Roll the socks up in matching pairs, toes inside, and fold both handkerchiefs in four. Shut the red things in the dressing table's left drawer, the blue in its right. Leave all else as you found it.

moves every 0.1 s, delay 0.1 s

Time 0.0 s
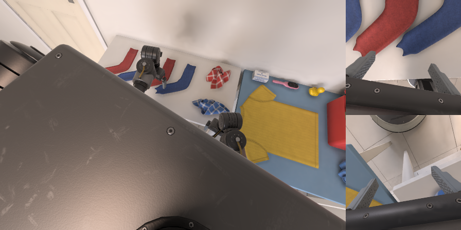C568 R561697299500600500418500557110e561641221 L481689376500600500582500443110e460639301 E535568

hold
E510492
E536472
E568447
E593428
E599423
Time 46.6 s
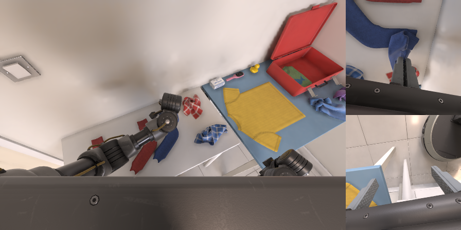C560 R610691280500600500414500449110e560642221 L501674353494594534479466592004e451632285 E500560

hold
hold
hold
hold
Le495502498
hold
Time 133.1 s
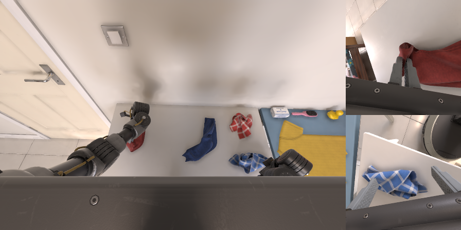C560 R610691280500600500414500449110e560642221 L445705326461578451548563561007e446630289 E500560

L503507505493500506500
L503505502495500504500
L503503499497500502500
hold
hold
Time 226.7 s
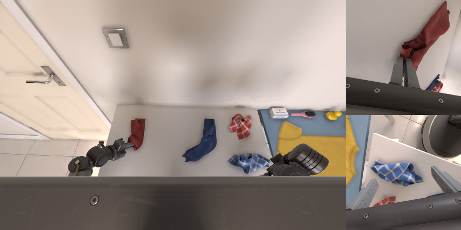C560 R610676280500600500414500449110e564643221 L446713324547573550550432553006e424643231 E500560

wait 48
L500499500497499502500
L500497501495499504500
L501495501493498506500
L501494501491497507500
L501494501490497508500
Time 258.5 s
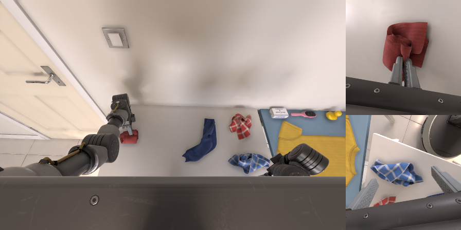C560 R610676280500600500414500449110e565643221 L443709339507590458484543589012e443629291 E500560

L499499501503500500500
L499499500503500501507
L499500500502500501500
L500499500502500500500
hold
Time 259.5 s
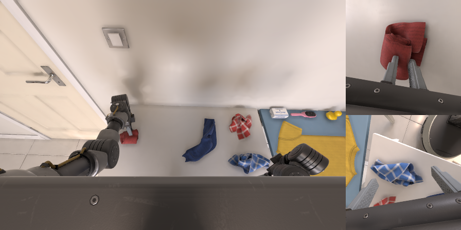C560 R610676280500600500414500449110e565643221 L443708341506594465484535592022e443632286 E500560

L498492507512501502514
L499490505513501502500
L500490501511500502509
L501490497509500502500
L502490492508500502509
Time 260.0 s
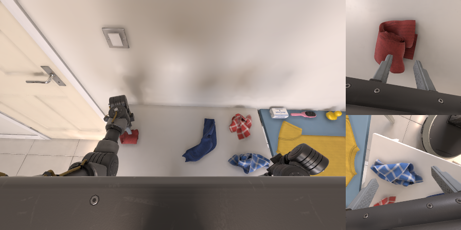C560 R610676280500600500414500449110e565643221 L443703343502599485483515597047e442638274 E500560

L502489487508500501500
L502489484508500501504
L503491484507500501500
L503493487504500501500
L501496492502500500500
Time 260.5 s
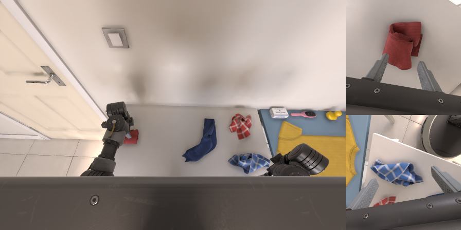C560 R610676280500600500414500449110e565643221 L444697336500600499483501599060e439642259 E500560

hold
L500501500
hold
R499501501500500500494
R496507507500499500500
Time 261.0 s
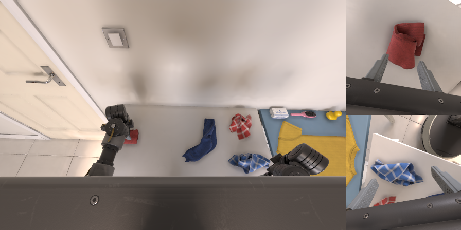C560 R610676280500600500414500449109e565643221 L444697335500600500483500599060e439643258 E500560

R492515516500498500483
R486524526500497500500
R481530533500496500488
R477530533500495500500
R474527529501495500489
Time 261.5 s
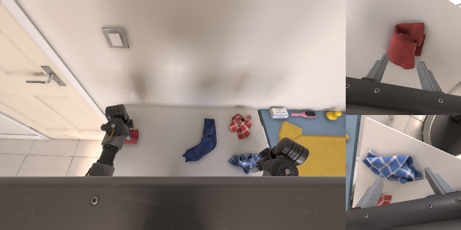C560 R603687292500600500416500445080e566643225 L444697335500600500483500599060e439643258 E500560

R471521522501496500500
R469516516501497500496
R467512511500499500500
R466509506500501501496
R464507505501503501500
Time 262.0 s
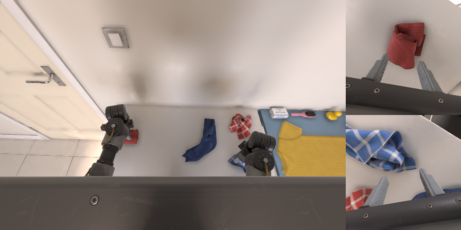C560 R586697302500600500419500441061e568644226 L444697335500600500483500599060e439643258 E500560

R461507505501503500496
R459507505500503500500
R457506505500503501496
R455505505500503501500
R452504504500503501496
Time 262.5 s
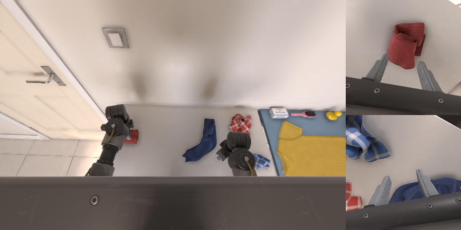C560 R566701304500600500416500446053e573644227 L444697335500600500483500599060e439643258 E500560

R451503504
R449503504500502501495
R446502504500503500500
R446501504500503500500
R454500504500502501500
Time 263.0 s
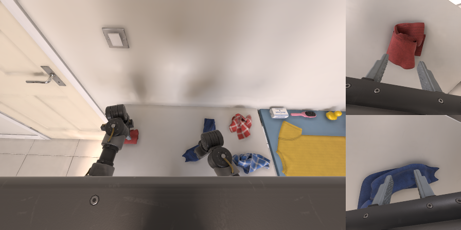C560 R539702306501600500413501450044e572644238 L444697335500600500483500599060e439643258 E500560

R467500503500502501500
R482500501
R494499500
hold
hold
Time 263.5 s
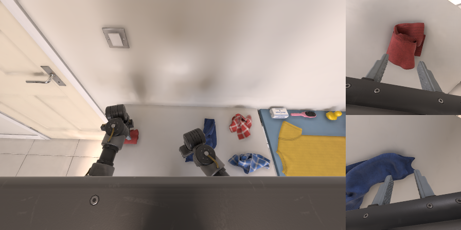C560 R527702307500600500412500452044e569644242 L444697335500600500483500599060e439643258 E500560

R501503500501500500497
R501507501501500499494
R503512500501500498500
R503514501501500498493
R503516501501500498500
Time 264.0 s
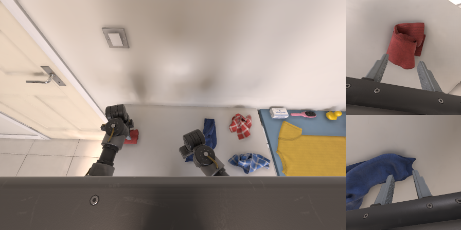C560 R528707307503600501412503452036e570644243 L444697335500600500483500599060e439643258 E500560

R501514501501500498500
R500512500
R500509500
hold
R500501500
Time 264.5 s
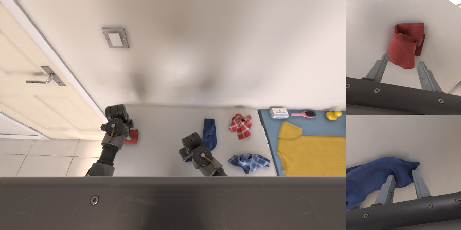C560 R528713307505600502412505452036e570644244 L444697335500600500483500599060e439643258 E500560

hold
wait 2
R500501500
R500502500
R500503500
R500503500
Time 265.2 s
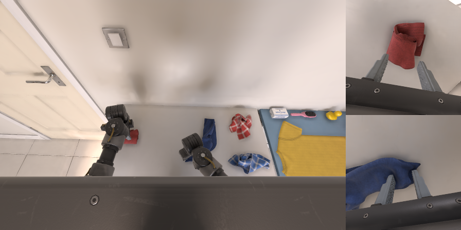C560 R528714307504600502412505452036e569644244 L444697335500600500483500599060e439643258 E500560

R500503500
R500503500
R500504500
R500504500
R500500500
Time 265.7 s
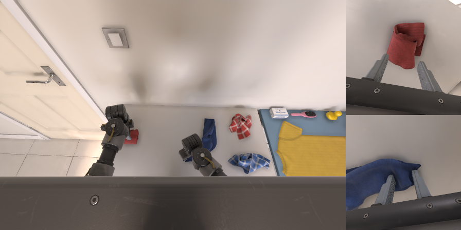C560 R528715308504600502412505452036e569644244 L444697335500600500483500599060e439643258 E500560

hold
hold
hold
hold
hold
hold
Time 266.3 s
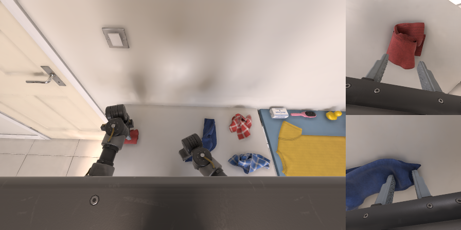C560 R528715307504600502412505452036e569644244 L444697335500600500483500599060e439643258 E500560

R501501500
R501501500500500500495
R501502500
R502502501500500500490
R503502501
R503502501500499500494
R504501501
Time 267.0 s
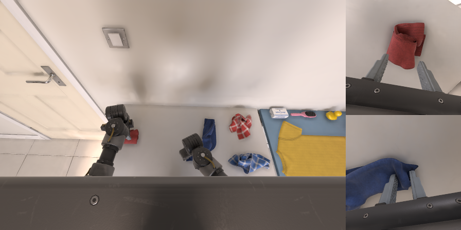C560 R529715308504600503413505452020e569644244 L444697335500600500483500599060e439643258 E500560

R504502501500500500495
R504502502
R503502501500500500492
R503502501500500500492
R503502501
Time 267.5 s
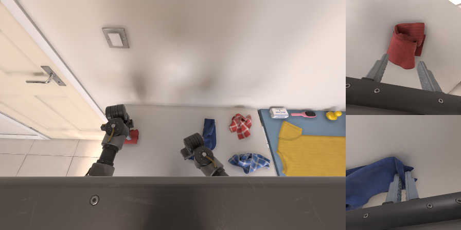C560 R531715309505600503413505452006e570644244 L444697335500600500483500599060e439643258 E500560

hold
hold
hold
R501502500
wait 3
Re503500501
Re506500503
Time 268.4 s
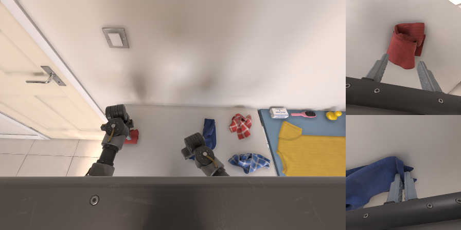C560 R531715309505600503413505452006e571644244 L444697335500600500483500599060e439643258 E500560

Re507500505
Re507499506
Re506499507
Re505499508
Re504499509
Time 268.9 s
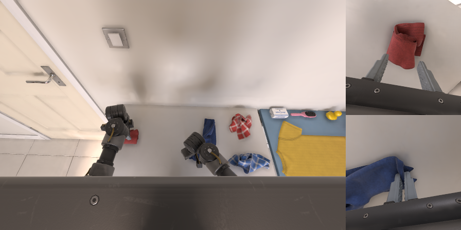C560 R531715309505600503413506452006e574644247 L444697335500600500483500599060e439643258 E500560

Re504499511
Re504498513
Re505498515
Re505497517
Re505496519
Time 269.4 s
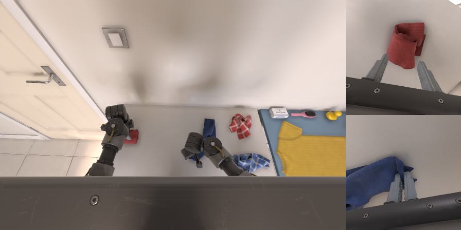C560 R531715309505600503413506452006e577643254 L444697335500600500483500599060e439643258 E500560

Re506495521
R500502500e507494523
Re508493524
Re509492526
Re509491528
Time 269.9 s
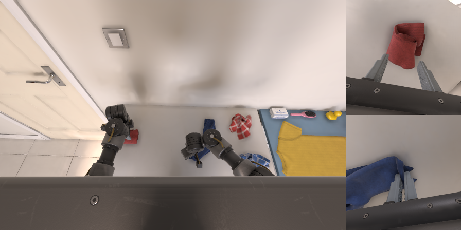C560 R531715309505600503413506452006e581640266 L444697335500600500483500599060e439643258 E500560

Re510489530
Re510487530
Re509485531
Re508484531
Re506483531
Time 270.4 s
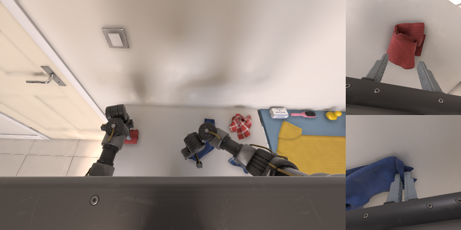C560 R531715309505600503413506452006e585633281 L444697335500600500483500599060e439643258 E500560

Re505482530
Re503481529
R501499500498500502500e505485521
R502494500497500504500e509491510
R502490500496500507500
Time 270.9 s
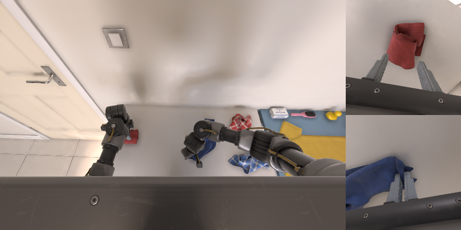C560 R531714309503600502412504452006e588625293 L444697335500600500483500599060e439643258 E500560

R502486501495500509500
R503487501494500510500
R504490502494500510500
R505492504494500510500
R506493504494500511500
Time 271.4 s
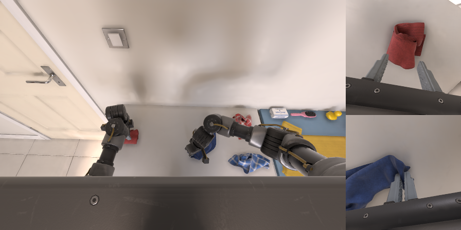C560 R533708310485598492414483453006e598622293 L444697335500600500483500599060e439643258 E500560

R507495504494500511500
R508496503494500511500
R507497504494500511500
R506499504494500510500
R507501504494500510500
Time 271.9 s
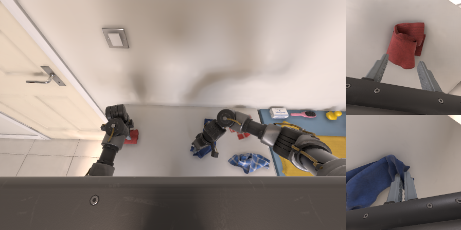C560 R536706312468593482419463455006e606620291 L444697335500600500483500599060e439643258 E500560

R507502504494500510500
R507504504495500511500
R506504504495500511500
R506505503494500510500
R506505503494500510500
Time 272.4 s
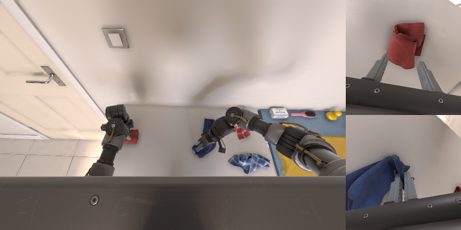C560 R540708314451583473428444460006e606619292 L444697335500600500483500599060e439643258 E500560

R504505502495500508500
R503505501496500506500
R502503500498500504500
hold
hold
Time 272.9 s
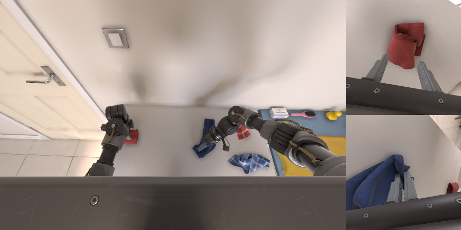C560 R542710315441574468435433464006e602619294 L444697335500600500483500599060e439643258 E500560

hold
R502501502499500501500
R504501503499500502500
R505501504499500502500
R506501503498500502500
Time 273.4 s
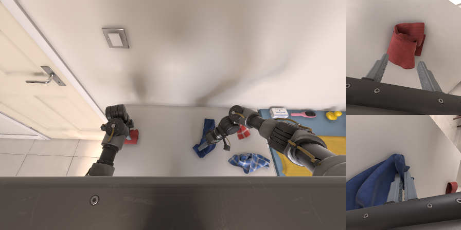C560 R544710316439572467437431465006e601619296 L444697335500600500483500599060e439643258 E500560

R506501502498500503500
R505501503499500503500
R503500502
R501500501
hold
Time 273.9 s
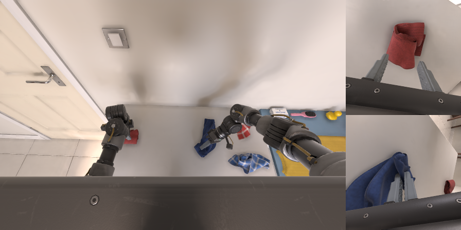C560 R546710317437570466439428466006e597618299 L444697335500600500483500599060e439643258 E500560

hold
R500500499501499497500
R501500500502499495500
R501501500503500494500
R501501500504500494500
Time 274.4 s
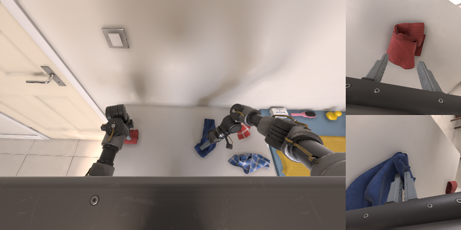C560 R546711317442574467435433464006e600618297 L444697335500600500483500599060e439643258 E500560

R501500501504500494500
R501500501503500494500
R501500500502500496500
R500500500
hold
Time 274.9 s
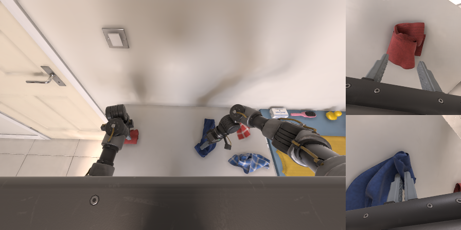C560 R546711317448580471430440461006e604618294 L444697335500600500483500599060e439643258 E500560

hold
R500499500501500499500
R500499500501501498508
R500499500502501497500
R501499500502500497516
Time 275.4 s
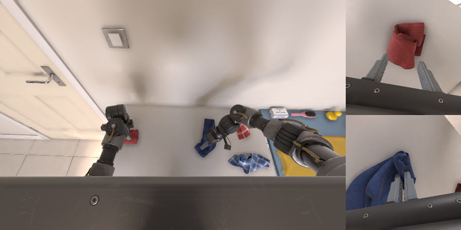C560 R546711317450582472428443461014e606618293 L444697335500600500483500599060e439643258 E500560

R501499501502500497500
R500499501502500497500
R500499500501500498500
hold
hold
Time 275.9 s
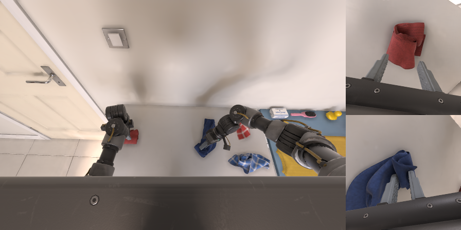C560 R547710317453584474426447459022e607618293 L444697335500600500483500599060e439643258 E500560

hold
R502499501502500497500
R504497502503500494505
R505496503505500491500
R506495503506500489509
R505494503507500488500
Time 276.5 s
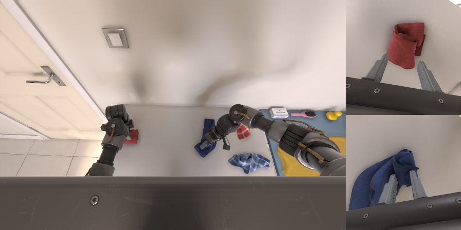C560 R549709319464591480420459456031e609617292 L444697335500600500483500599060e439643258 E500560

R504493502507500488500
R502493501507500488500
R499494500506500489503
R494494497505500490500
R490494494505500490500
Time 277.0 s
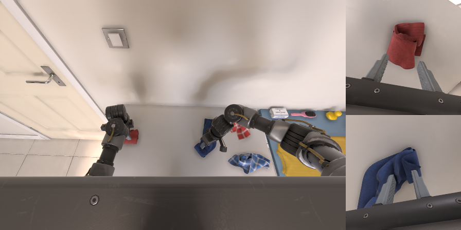C560 R549705319484598491414481453034e608617293 L444697335500600500483500599060e439643258 E500560

R485493492505500490500
R483493491505500490500e478501513
R484494491504500492500e478498515
R488496493503500494500e482498512
R494498496502500497500e489499506
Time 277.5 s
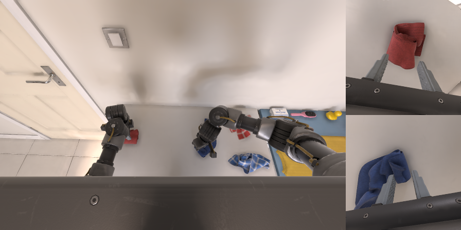C560 R541702314499600500412499452034e599617298 L444697335500600500483500599060e439643258 E500560

R498500498
hold
R500500500
R499500500
R496501499498499502500
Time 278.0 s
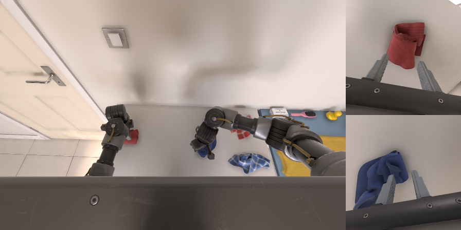C560 R541702314500600500412500452034e598617299 L444697335500600500483500599060e439643258 E500560

R492503497497498504500
R490506495495497508500
R489508495494496510500
R492509496493496511500
R494510497493496511500
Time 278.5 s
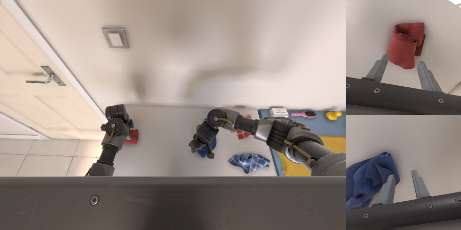C560 R536706312484598489417481448034e599618297 L444697335500600500483500599060e439643258 E500560

R499511500495498509500
R503512502497499506500
R508508505
R511504507
R513502509
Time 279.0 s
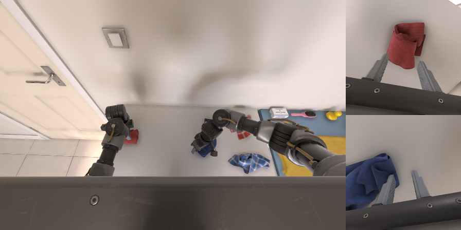C560 R538710314477596485420473447034e602619295 L444697335500600500483500599060e439643258 E500560

R514501509
R515501510
R515501510
R513500509
R512499508
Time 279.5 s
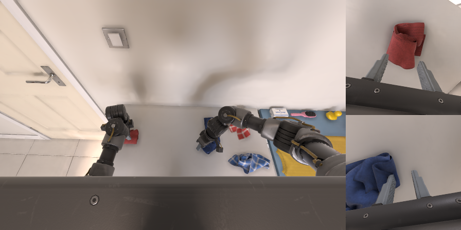C560 R545710319477596485420473447034e605616296 L444697335500600500483500599060e439643258 E500560

R510494506502500497500
R508489505504500494500
R504487503504500493500
R501489500504500493500
R497492497504500493500
